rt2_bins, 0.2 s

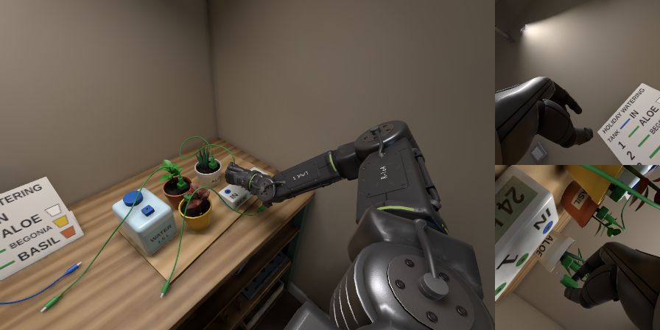R 569 -472 139, 75 -64 -19, 64 76 -5, 3, tips 14 29 104, 13 50 106, 5 38 53, -8 36 47, -18 35 43. L 532 211 251, 85 -4 -53, -52 20 -83, 14, tips 13 -21 105, 13 -58 105, 6 -37 62, -8 -33 55, -18 -34 49. Base. Head -46 37. Camera 113 -64 623, 55 -57 -61, -72 -70 0

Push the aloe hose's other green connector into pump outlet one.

0 127 122 112 136 129 126 255 128 128 128 128 128 128 128 128 128 128 128 128 128 128 128 128 128 128 128 128 128 209 128 128 128 128 128 128 128 128 128 128 128 128 128 128 128 128 128 128 128 128
